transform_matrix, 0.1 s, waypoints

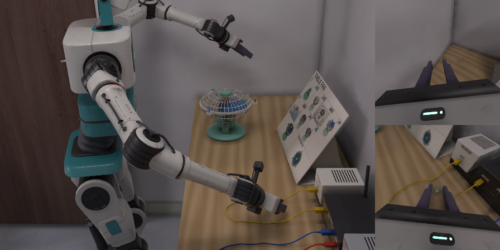R 551 -383 30, 57 50 -65, 66 -75 0, 34. L 655 440 258, 69 37 -62, 47 -88 0, 34. Base. Camera 166 -1497 917, 9 89 -45, 99 -13 -5
right matrix: 0.491 0.659 0.570 0.551 0.429 -0.752 0.501 -0.383 0.758 -0.002 -0.652 0.030; gripper: 0.034
left matrix: 0.547 0.468 0.694 0.655 0.291 -0.884 0.367 0.440 0.785 0.001 -0.620 0.258; gripper: 0.034
base: 0.000 0.000 0.000

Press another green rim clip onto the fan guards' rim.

right matrix: 0.488 0.664 0.567 0.555 0.435 -0.748 0.501 -0.381 0.757 0.002 -0.654 0.024
left matrix: 0.547 0.475 0.689 0.655 0.296 -0.880 0.371 0.440 0.783 0.001 -0.623 0.258
